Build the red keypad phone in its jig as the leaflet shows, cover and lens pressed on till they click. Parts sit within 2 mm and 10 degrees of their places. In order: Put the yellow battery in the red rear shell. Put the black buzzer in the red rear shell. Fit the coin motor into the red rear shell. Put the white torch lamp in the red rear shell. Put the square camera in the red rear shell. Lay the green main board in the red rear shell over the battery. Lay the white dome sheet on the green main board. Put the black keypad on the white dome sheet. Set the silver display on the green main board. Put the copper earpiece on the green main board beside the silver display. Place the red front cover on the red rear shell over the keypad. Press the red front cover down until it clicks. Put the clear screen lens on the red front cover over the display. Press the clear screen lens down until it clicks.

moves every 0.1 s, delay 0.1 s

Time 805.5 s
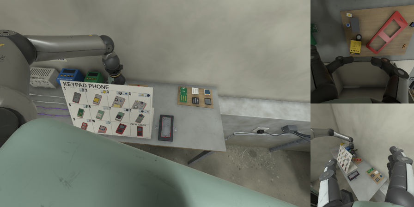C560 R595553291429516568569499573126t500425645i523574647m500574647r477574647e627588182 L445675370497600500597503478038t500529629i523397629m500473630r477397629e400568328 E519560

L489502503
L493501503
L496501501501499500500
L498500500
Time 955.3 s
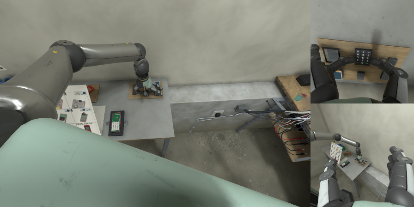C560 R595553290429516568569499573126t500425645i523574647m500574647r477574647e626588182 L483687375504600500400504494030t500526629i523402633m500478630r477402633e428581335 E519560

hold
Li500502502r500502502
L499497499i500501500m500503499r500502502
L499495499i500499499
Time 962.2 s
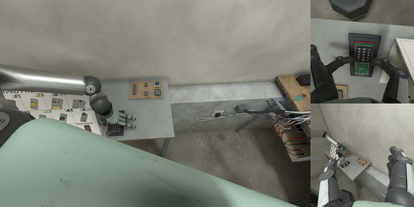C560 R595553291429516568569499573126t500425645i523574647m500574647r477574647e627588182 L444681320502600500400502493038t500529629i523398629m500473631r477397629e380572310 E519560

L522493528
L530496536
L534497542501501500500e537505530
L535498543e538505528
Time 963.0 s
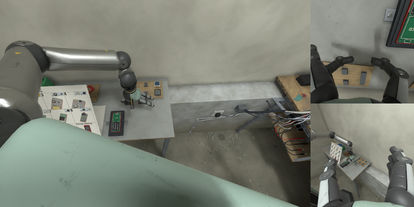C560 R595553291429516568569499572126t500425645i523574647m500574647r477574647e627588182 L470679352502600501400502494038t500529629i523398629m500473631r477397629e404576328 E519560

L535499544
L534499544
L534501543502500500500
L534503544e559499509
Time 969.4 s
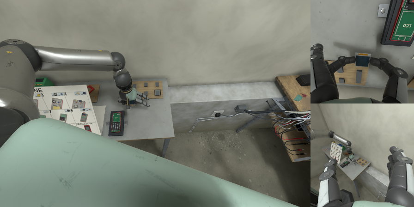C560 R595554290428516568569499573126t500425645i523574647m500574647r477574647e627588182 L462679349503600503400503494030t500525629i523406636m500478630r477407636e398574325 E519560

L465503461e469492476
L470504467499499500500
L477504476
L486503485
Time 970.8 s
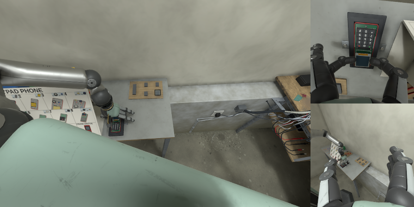C560 R595554291429516568569499573126t500425645i523574647m500574647r477574647e627588182 L444682329503600502400503492030t500525629i523406636m500478630r477407637e381570312 E519560

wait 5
L499500499501500500500
L499502499502500500500
L498503499502500501500
L498504500502501501500
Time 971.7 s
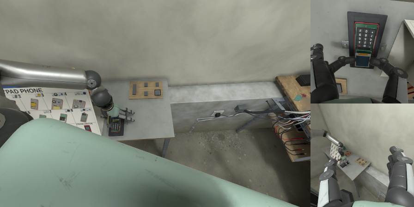C560 R595554291429516568569499573126t500425645i523574647m500574647r477574647e627588182 L444682329503600503400503492030t500525629i523406636m500478630r477407637e381571311 E519560

L499504500
L500504499501500500500
L500503499
L499502499
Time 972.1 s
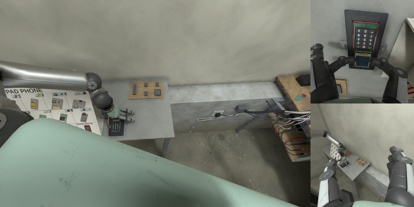C560 R595554291429516568569499573126t500425645i523574647m500574647r477574647e627588182 L443684329502600505400502493030t500525629i523406636m500478630r477407637e381571312 E519560

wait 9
L500499500
hold
hold
L500500499
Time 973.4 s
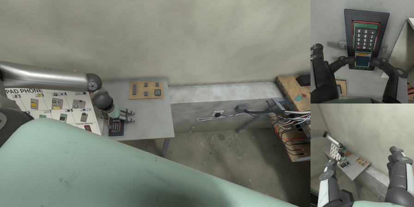C560 R595554291429516568569499573126t500425645i523574647m500574647r477574647e627588182 L443685329502600506400502493030t500525629i523406636m500478630r477407637e381572312 E519560

Lt500499500m500501500
Lt500501500m500499500
hold
Lt500502500m500498500
Lt500502500
Lt500503500m500498500
Lm500498500
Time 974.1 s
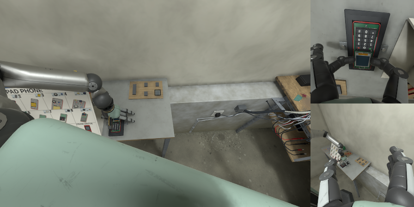C560 R595554291429516568569499573126t500425645i523574647m500574647r477574647e627588182 L443685329502600506400502493033t500527629i523406636m500476631r477407637e382572312 E519560

hold
Lt500500501i500496497m500498500r500496497
Lt500499500i500494495m500499500r500493495
Lt500499500i500493495r500493494
Li500495496r500495496
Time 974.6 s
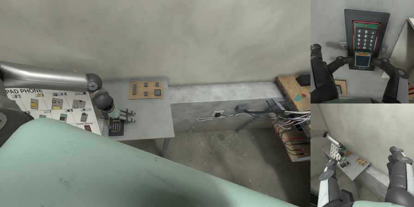C560 R595554291429516568569499573126t500425645i523574647m500574647r477574647e627588182 L443685329502600506400502493036t500528629i523402633m500474631r477401633e382572312 E519560

Li500497497r500498498
Lr500496496
Li500499499
L499498499
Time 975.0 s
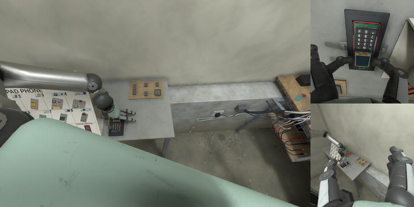C560 R595554291429516568569499573126t500425645i523574647m500574647r477574647e627588182 L443685329502600506400502493036t500528629i523399630m500474631r477400632e382572312 E519560

L499495500t500498500m500502500r500497497
L500492501t500495500m500505500
L500490504m500505500
L499489515500499500500t500496500m500505500
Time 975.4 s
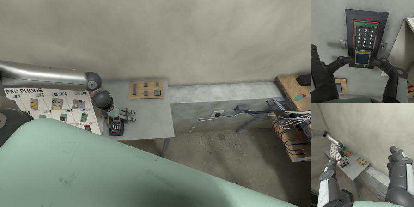C560 R595554291429516568569499573126t500425645i523574647m500574647r477574647e627588182 L443683330502600506400502493031t500525629i523398629m500477631r477401632e381571312 E519560

L498490527500497500500t500497500m500505500
L497493540500495500500m500504500
L494496549500493500500t500497500m500503500
L491498553500490499500t500497500e512497513
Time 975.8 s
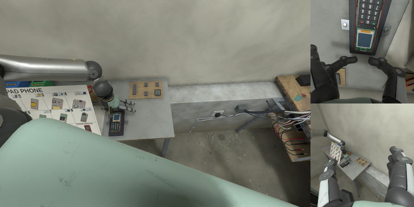C560 R595554291429516568569499572126t500425645i523574647m500574647r477574647e627588182 L442679344501600506401502487022t500522629i523398629m500482631r477401632e383570314 E519560

L486499551501487499500t500501500
L478498547501484499500t500499499i500503503m500503499r500498498
L469499541501481499500t500499500i500499500m500501500r500496497
L462499529501475499500t500499500
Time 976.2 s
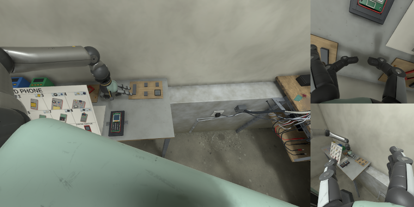C560 R595554291429516568569499572126t500425645i523574647m500574647r477574647e627588182 L434679365502600506406504466019t500521629i523398630m500484630r477401633e387569318 E519560

L459500516500471499500t500498499i500501501m500502499r500498498
L459500507500468498500t500498500i500499499m500499500r500498498
L462501499500466498500
L467503495500465498500
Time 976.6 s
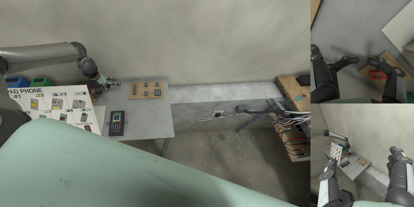C560 R595554290429516568569499573126t500425645i523574647m500574647r477574647e627588182 L417679372501600507430506429017t500519629i523399630m500485630r477398630e384569315 E519560

L470506493500465498500
L476507493500469498500e492499491
L483507494501474498500e494497494
L489506496500482499500e497499496
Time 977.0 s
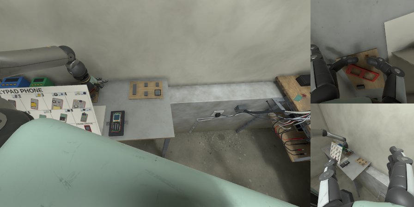C560 R595554291429516568569499573126t500425645i523574647m500574647r477574647e627588182 L406682370501600507473507404017t500519629i523398630m500484630r477397629e379568310 E519560

L495504497500491500500
L498502498500497500500
hold
hold
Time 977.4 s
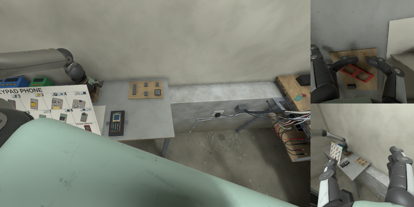C560 R595553291429516568569499573126t500425645i523574647m500574647r477574647e627588182 L403683369501600507486507401017t500519629i523398630m500484630r477397629e378568309 E519560

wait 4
L500502499500499500500
L500504498
L500506498500498500500
L499507498
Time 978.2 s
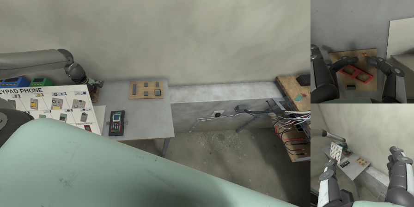C560 R595553291429516568569499573126t500425645i523574647m500574647r477574647e627588182 L403684369501600507486507401017t500519629i523398630m500484630r477397629e378569309 E519560

L499508498500499500500
L499507498500499500500
L500505499
L500503499
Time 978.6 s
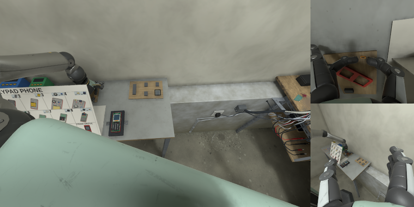C560 R595553291429516568569499573126t500425645i523574647m500574647r477574647e627588182 L403688368501600507488507401017t500519629i523398630m500484630r477397629e379570309 E519560

hold
hold
Lt500499500i500499499m500501500
Lt500496500m500505500
hold
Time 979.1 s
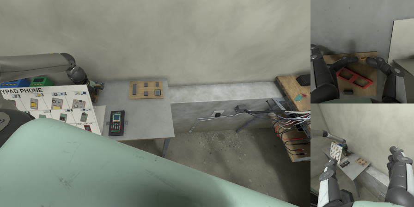C560 R595553291429516568569499573126t500425645i523574647m500574647r477574647e627588182 L403689368501600507488507401016t500518629i523399630m500484630r477397629e379571310 E519560

Lt500496500m500505500
Lt500496500m500505500
Lm500505500
Lt500501500m500501500
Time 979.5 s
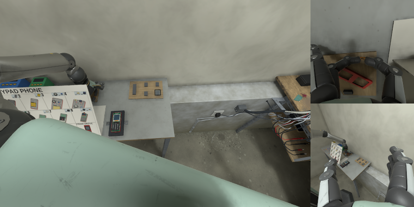C560 R595553291429516568569499573126t500425645i523574647m500574647r477574647e627588182 L403689368501600507488507401008t500514629i523399631m500489631r477397629e379571310 E519560

Lt500500499i500500499m500502498r500503503
Li500502501r500506505
Lt500498499i500502502m500503498
Lm500503499r500503503
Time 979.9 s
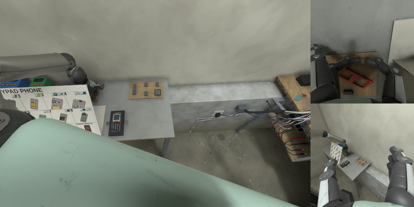C560 R595553291429516568569499573126t500425645i523574647m500574647r477574647e627588182 L403689368501600507488507401008t500515629i523403634m500490630r477401632e379571309 E519560

Li500499499r500504503
hold
hold
L500497499
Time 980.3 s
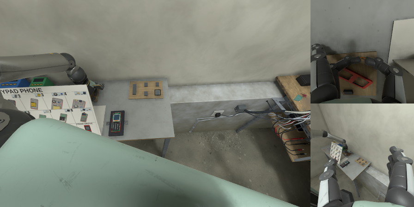C560 R595553291429516568569499573126t500425645i523574647m500574647r477574647e627588182 L403689368501600507488507401007t500515629i523405636m500490630r477405636e379571310 E519560

L500493499
L500488500
L500485500500501500500
L502483500500505500500
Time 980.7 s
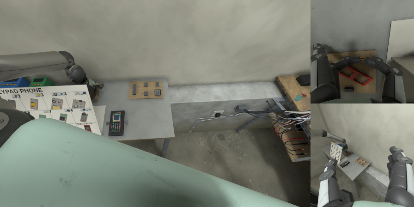C560 R595553291429516568569499573126t500425645i523574647m500574647r477574647e627588182 L403685368501600507488507401007t500515629i523406636m500490631r477406636e379570309 E519560

L506483502500511501500
L511486504500520501500
L517491505500529501500
L521496505500534502500
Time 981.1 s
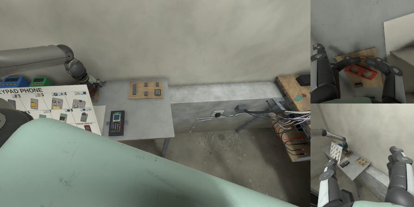C560 R595553291429516568569499573126t500425645i523574647m500574647r477574647e627588182 L407679370501600507466507406007t500515629i523406636m500490631r477406636e378567309 E519560

L525498505500535502500
L530499503500535501500
L535499500500535501500e515501515
L540500493500532501500e515499515
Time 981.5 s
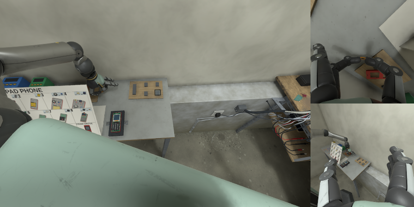C560 R595553291429516568569499573126t500425645i523574647m500574647r477574647e627588182 L419679372502600506423506437007t500515629i523406636m500490631r477406636e382568313 E519560

L543499486500528500500
L541499474499523499500
L536499464499518499500
L526501454499515499500
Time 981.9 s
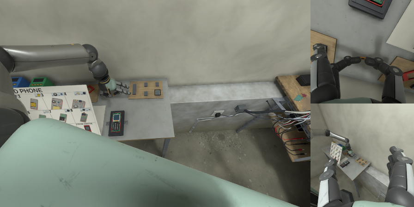C560 R595553291429516568569499573126t500425645i523574647m500574647r477574647e627588182 L437679364504600504404505472007t500515629i523406636m500490631r477406636e387569318 E519560

L515502449499512498500
L506503451499510498500
L501503459499508499500
L499502473499505499500
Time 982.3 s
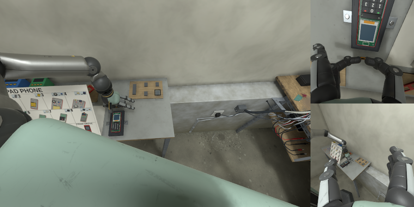C560 R595553291428516568569499573126t500425645i523574647m500574647r477574647e627588182 L443680343506600502401506490007t500515629i523406636m500490631r477406636e383569314 E519560

L499502486
hold
hold
hold
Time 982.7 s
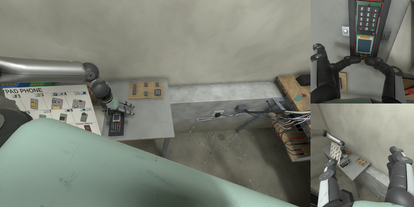C560 R595553291429516568569499573126t500425645i523574647m500574647r477574647e627588182 L443681338507600501401507492007t500515629i523406636m500490631r477406636e381569312 E519560

L499499499
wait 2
L500501499500501500500
L500503499500503500500
L499504499500503500500
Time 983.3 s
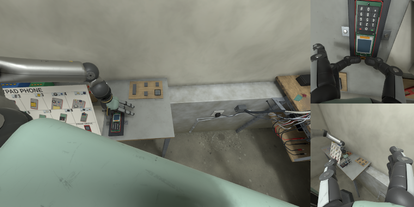C560 R595553291429516568569499573126t500425645i523574647m500574647r477574647e627588182 L443681338507600501400507493007t500515629i523406636m500490631r477406636e381569312 E519560

L499504499500503500500
L499505499
L500505499
L500503499
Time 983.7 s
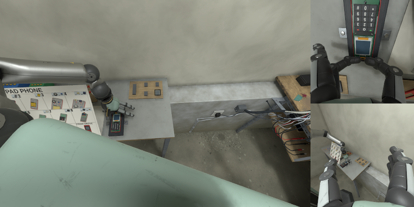C560 R595553291429516568569499573126t500425645i523574647m500574647r477574647e627588182 L443684338507600500400507497007t500515629i523406636m500490631r477406636e381570312 E519560

L500501499
hold
L500500500
hold
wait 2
